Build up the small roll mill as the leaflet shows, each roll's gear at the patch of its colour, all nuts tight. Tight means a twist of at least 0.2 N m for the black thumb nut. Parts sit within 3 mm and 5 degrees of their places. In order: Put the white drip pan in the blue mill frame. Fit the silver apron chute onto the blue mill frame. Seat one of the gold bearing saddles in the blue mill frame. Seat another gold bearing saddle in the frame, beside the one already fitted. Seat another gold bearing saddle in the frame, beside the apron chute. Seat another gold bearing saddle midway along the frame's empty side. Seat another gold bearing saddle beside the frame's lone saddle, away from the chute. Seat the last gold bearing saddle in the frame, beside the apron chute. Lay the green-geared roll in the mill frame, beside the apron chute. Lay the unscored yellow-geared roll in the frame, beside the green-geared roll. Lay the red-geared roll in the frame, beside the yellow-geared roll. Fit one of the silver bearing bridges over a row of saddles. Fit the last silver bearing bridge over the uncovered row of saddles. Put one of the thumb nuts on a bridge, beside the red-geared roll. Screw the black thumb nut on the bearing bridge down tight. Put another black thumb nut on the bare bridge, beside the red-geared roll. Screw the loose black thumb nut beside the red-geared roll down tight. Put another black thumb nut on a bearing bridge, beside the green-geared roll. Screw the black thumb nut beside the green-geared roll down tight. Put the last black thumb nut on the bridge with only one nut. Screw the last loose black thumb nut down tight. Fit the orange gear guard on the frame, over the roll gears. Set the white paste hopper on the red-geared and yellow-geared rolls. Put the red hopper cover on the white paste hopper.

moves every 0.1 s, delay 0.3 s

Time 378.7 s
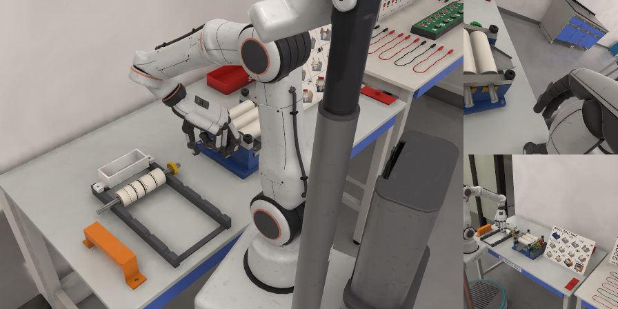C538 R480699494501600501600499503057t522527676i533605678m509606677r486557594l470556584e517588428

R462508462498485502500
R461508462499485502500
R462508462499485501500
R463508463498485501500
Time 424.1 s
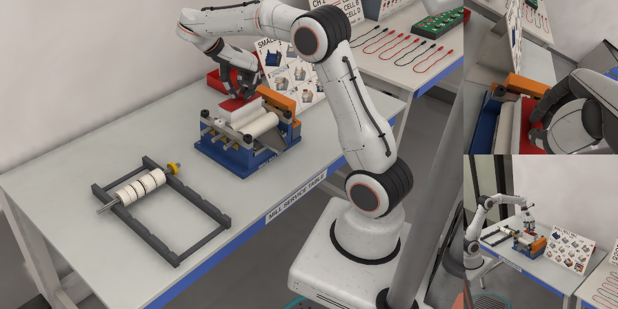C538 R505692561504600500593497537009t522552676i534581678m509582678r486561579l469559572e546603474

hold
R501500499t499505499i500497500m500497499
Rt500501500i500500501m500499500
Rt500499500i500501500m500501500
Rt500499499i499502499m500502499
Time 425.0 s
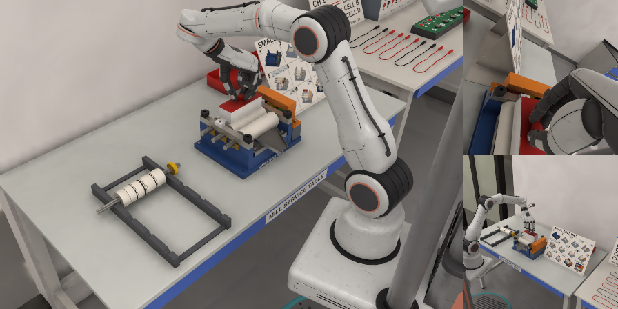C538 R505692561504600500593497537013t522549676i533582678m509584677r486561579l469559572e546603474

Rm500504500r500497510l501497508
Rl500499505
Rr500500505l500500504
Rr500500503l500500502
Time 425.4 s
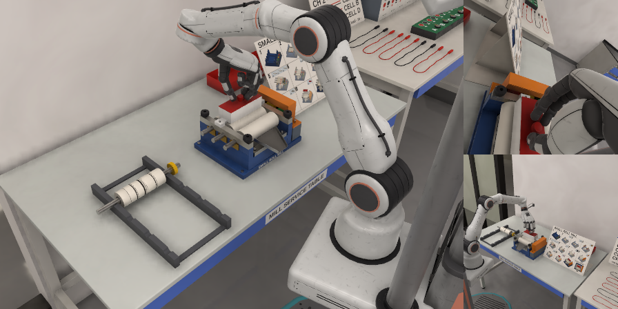C538 R505692561504600500593497537026t521543676i533590678m509590677r486559584l469557576e546603474

Rr500500503l501500502
Rl501500502
Rr500499502l501500502
R501495500
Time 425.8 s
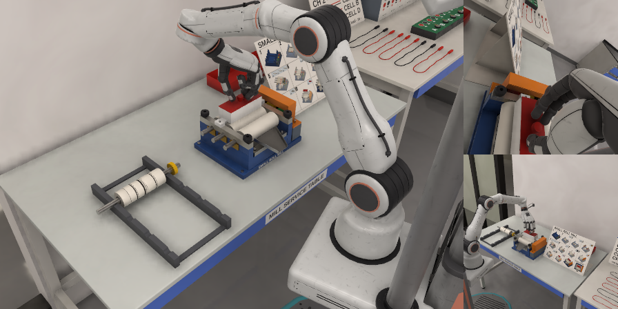C538 R505692561504600500593497537028t521542676i533591678m509591677r486558592l469556582e546603474

R501486499l500499502
R503475496t500493500i500507500m500507500l500499501
R506467490t500489500i500511500m500511500
R511463485
R514467480
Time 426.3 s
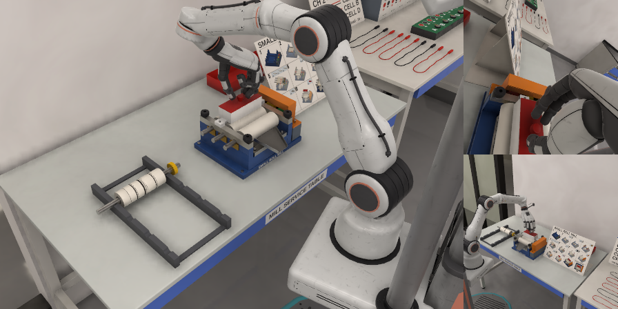C538 R505688561504600500593497537028t521542676i533591678m509591677r486557594l470556584e547602473

R514474480
R511482484
R507489490
hold
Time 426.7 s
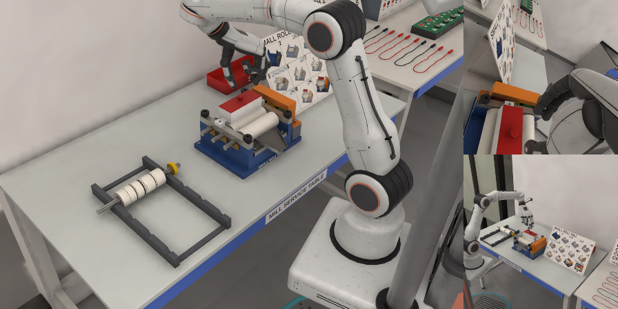C538 R510674554503600500593497537049t521531676i533602678m509602678r486557594l469555584e555596465

hold
hold
hold
hold
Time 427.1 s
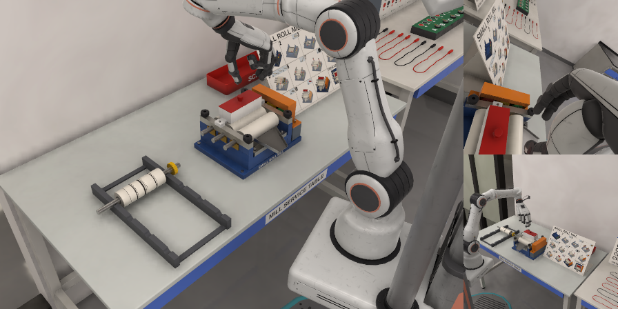C538 R512670551503600500593497537050t521531676i533602678m509602678r486557594l469555584e556595464

hold
hold
hold
hold
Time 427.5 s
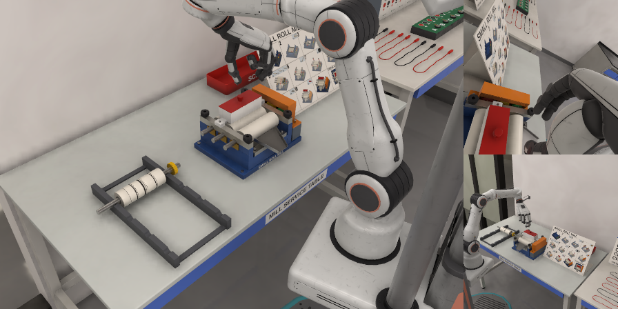C538 R512670551504600500593497537050t521531676i533602678m509602678r486557594l469555584e556595464

hold
hold
hold
hold
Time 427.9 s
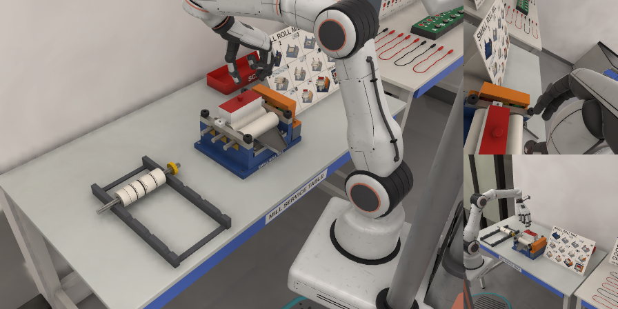C538 R512670551504600500593497537050t521531676i533602678m509602678r486557594l469555584e556595464

hold
hold
hold
hold
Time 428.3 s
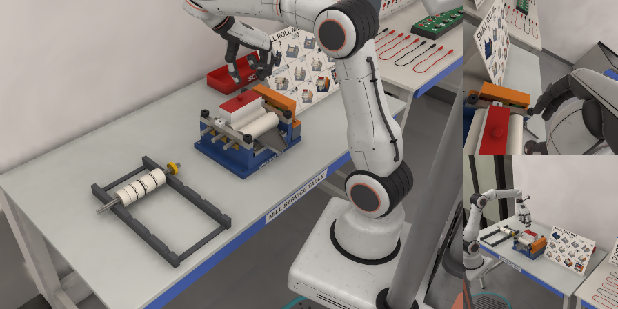C538 R512670551504600500593497537050t521531676i533602678m509602678r486557594l469555584e556595464

done
